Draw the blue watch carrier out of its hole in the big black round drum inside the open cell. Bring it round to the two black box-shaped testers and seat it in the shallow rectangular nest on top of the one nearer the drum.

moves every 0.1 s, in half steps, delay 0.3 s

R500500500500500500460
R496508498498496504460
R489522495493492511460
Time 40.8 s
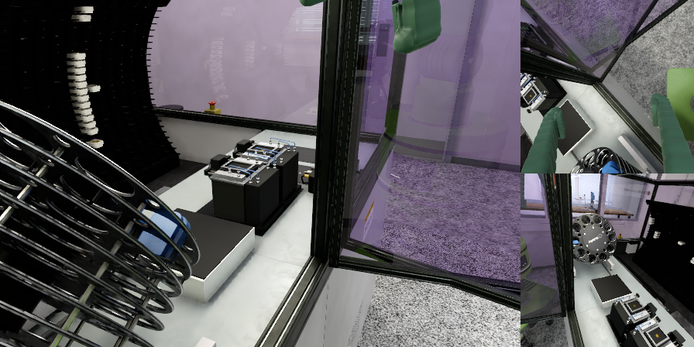C523 R527503360512593535546526415140e565429247

R473546491484484520500
R455570489477474530460
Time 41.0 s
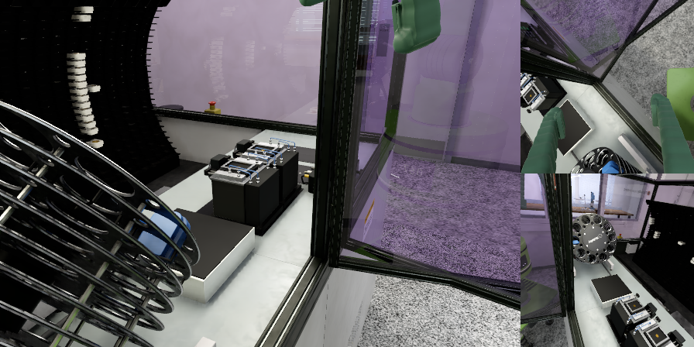C523 R527504360511593534547526415140e565429247

R443582492470470535460
R434582497466470534464
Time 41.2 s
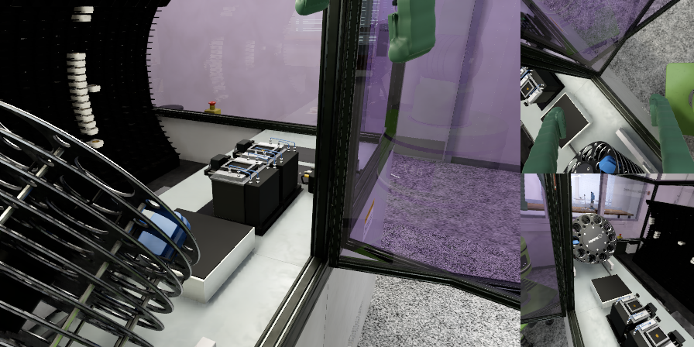C523 R523511358499596527551524417125e564429248

R425580502463470528500
R417572505461468522500
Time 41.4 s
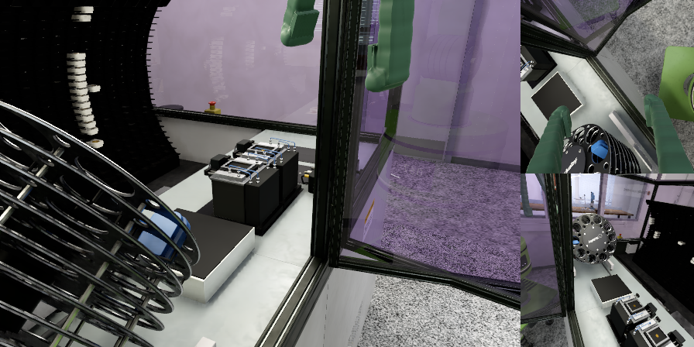C523 R516520357484598514558521421107e561428252

R411562506462468516500
R405552506465468510500
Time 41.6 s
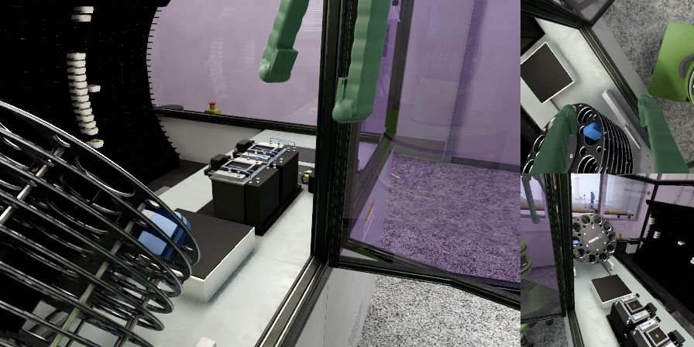C523 R508529358474597497565515426089e556428265

R405546508465468508500
R408544510463468508500
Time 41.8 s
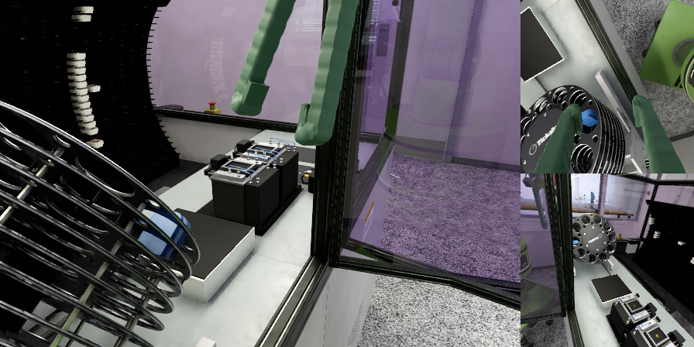C523 R498535358471594479573508433084e551430283

R422544513460472516500
R440546513457478527500
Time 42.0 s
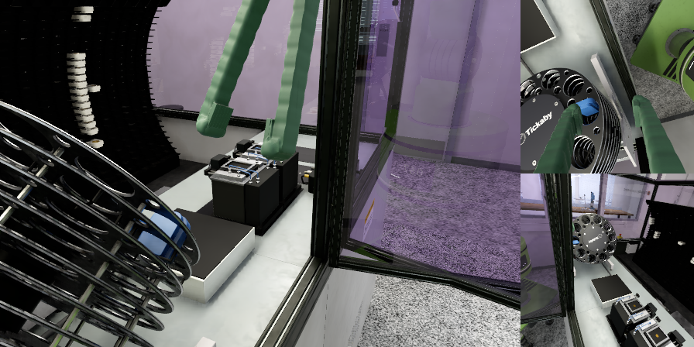C523 R490539359473590467579502439084e544436299

R461544510456486531500
R478538502467494525500
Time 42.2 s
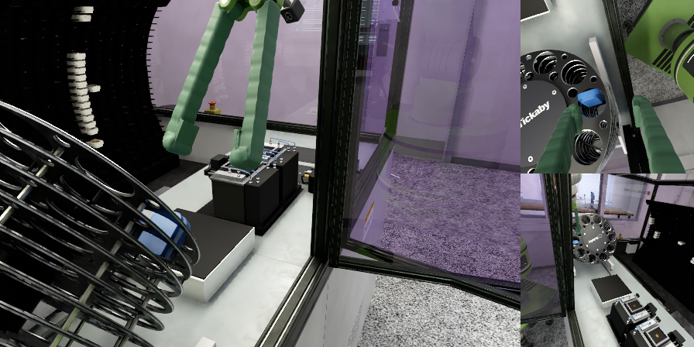C523 R481543360474583451586497449084e536446315

R489526495480500514500
R497510494491502507500
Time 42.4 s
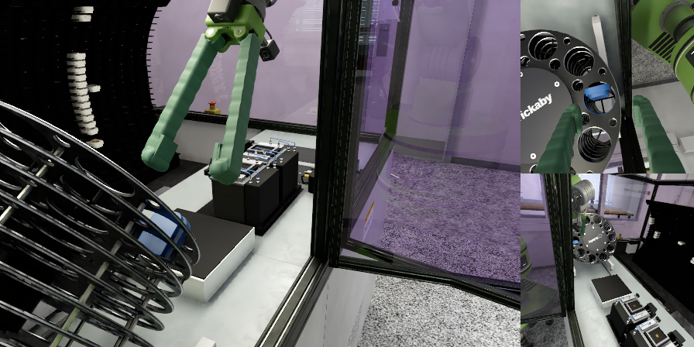C523 R475550362468567433590499456084e532457330

hold
hold
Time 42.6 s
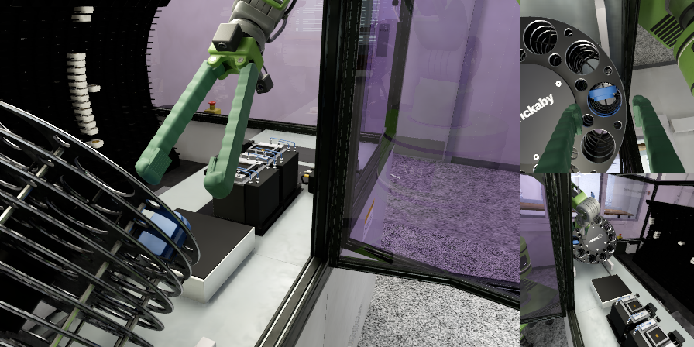C523 R474552361466563430590499456084e532463335

hold
hold
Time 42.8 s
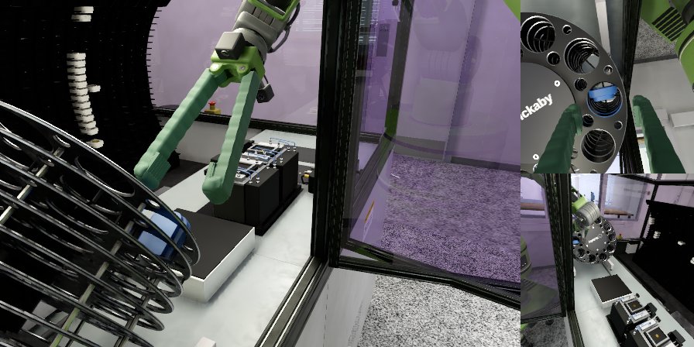C523 R474552361465561429590500456084e532463336

R500512502496498502486
R498526504491498505500
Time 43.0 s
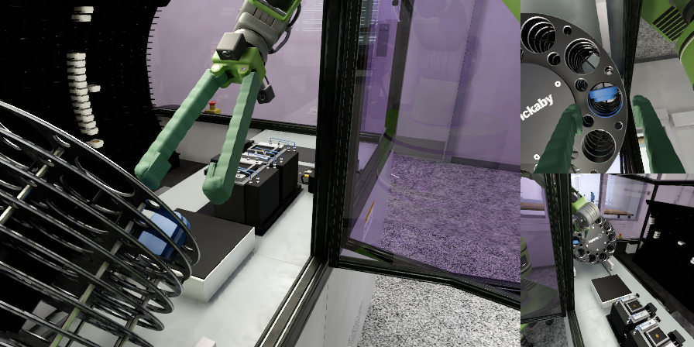C523 R474552361465561429590500456084e532463336

R497536506485498510500
R498538504480498514500
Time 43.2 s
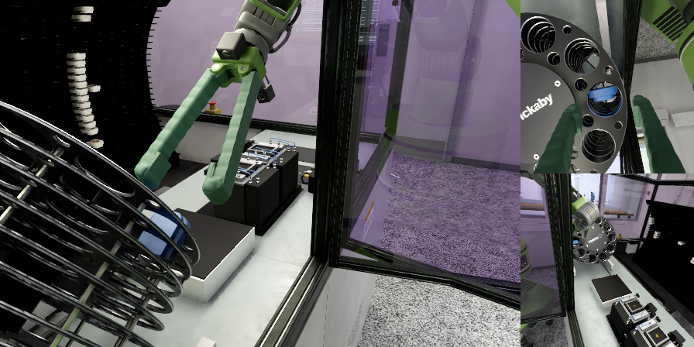C523 R474553361465560428590500456084e532464337

R494536497478498516500
R493530493478498516500
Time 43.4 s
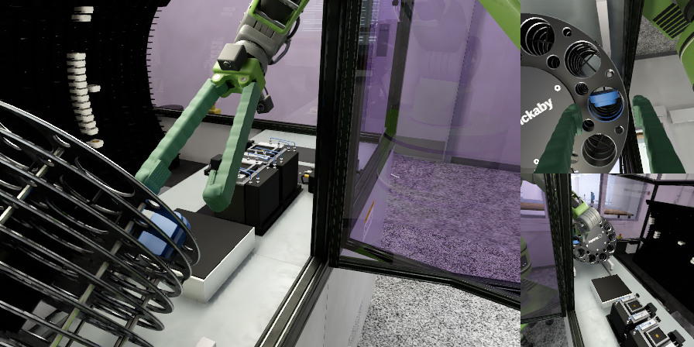C523 R474557361464555425590501457084e531470341

R495522489480498514500
R495514489482498514479
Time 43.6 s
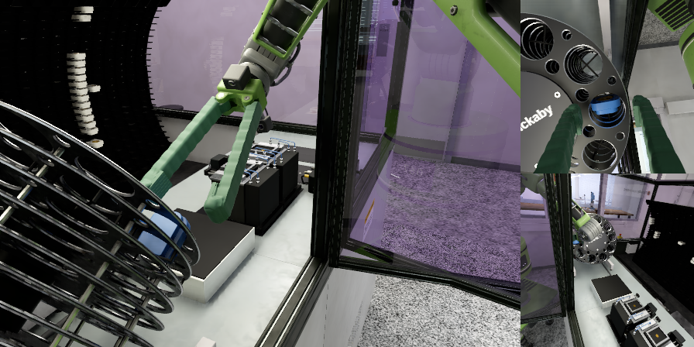C523 R473561361462547420591503458084e531477346

R493510491487498511500
R495508491
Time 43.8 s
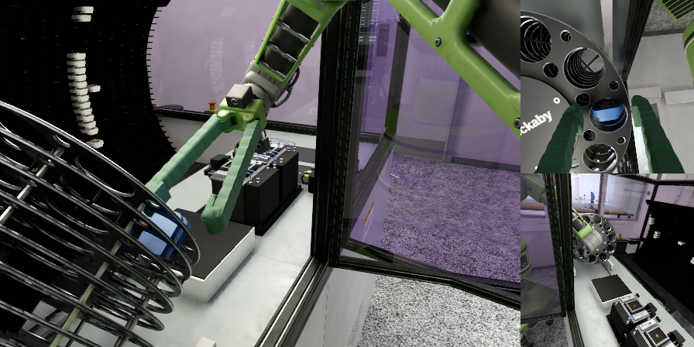C523 R473563360460538417591504459073e530483350

hold
hold
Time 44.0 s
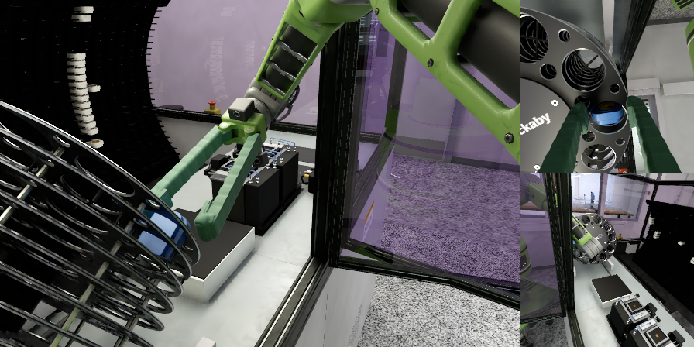C523 R472564359460532414591506459060e530487352

R498500498498500500460
hold
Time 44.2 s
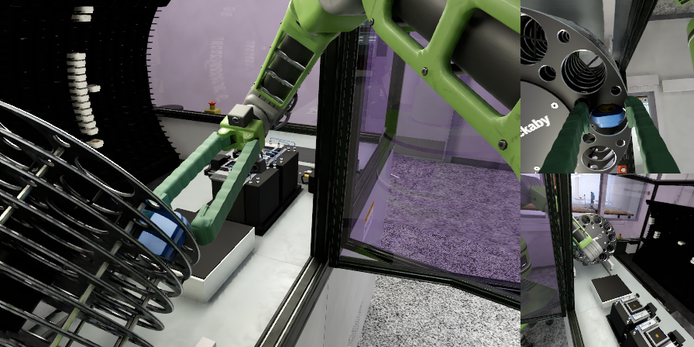C523 R472565359460531414591506459060e530488352

hold
hold
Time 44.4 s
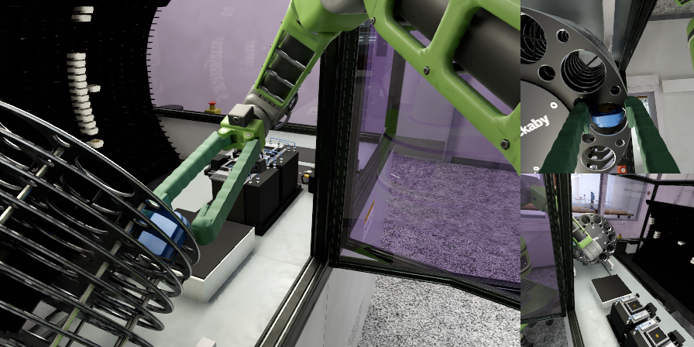C523 R472565359460531414591505460057e529488352

hold
hold
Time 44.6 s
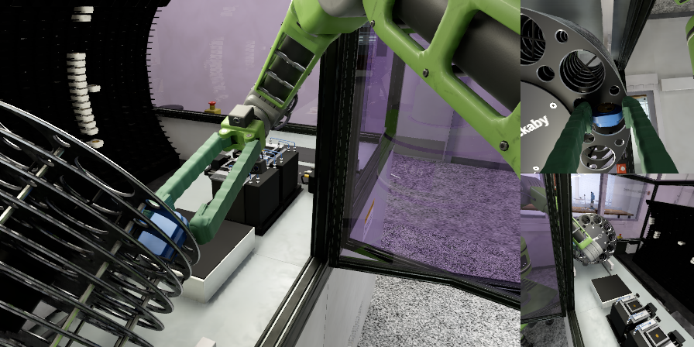C523 R472565359460531414591505459046e529488352

hold
hold
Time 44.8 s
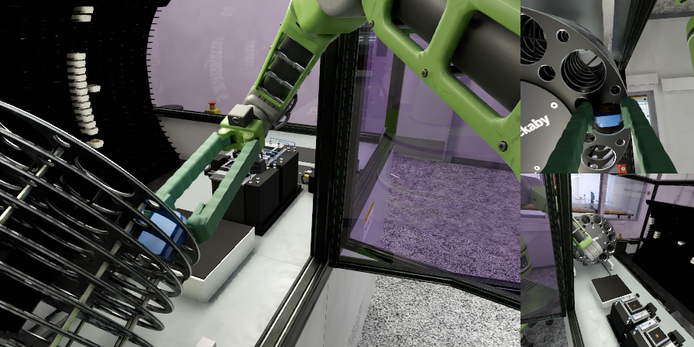C523 R472565359460531414591505459045e529488352

R500496498504500498500
R500490502508500497500
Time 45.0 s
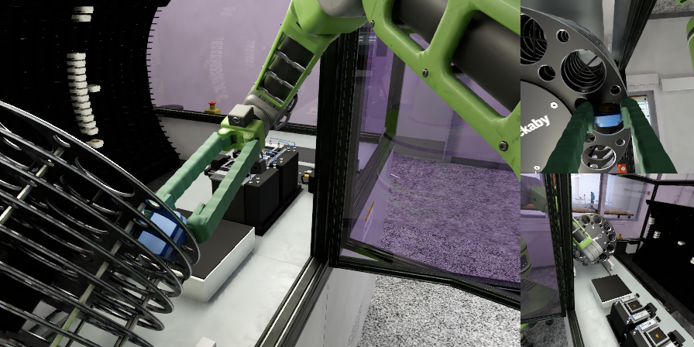C523 R472565359460530414591505459044e529488352

R503478506513500493500
R509472513519500490500
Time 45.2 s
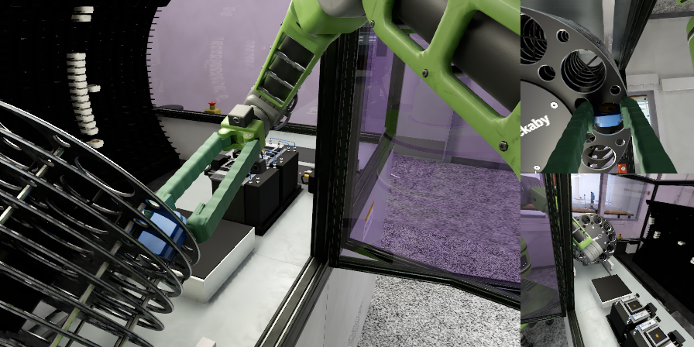C523 R472565359460531414591505459044e530488352

R512466519525500489500
R512464521528500485500
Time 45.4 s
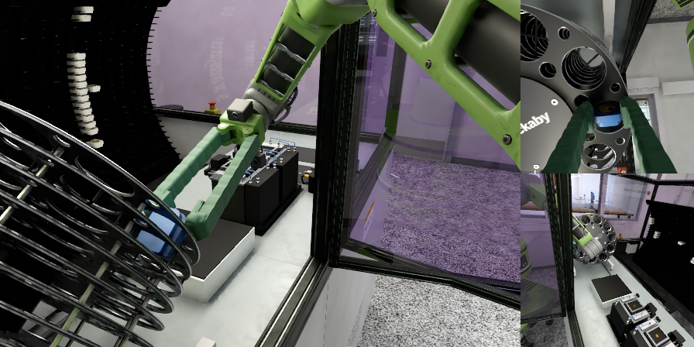C523 R472562360460536416591505459044e530484350

R515464528532500481500
R514464538534502480500
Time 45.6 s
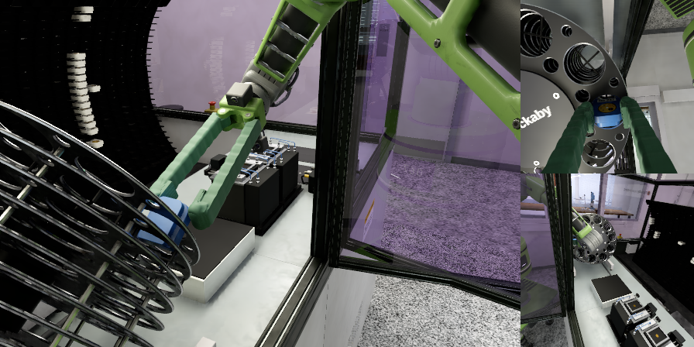C523 R474559362462546420591505460044e531477346

R501464546529516477500
R482466550517532474500
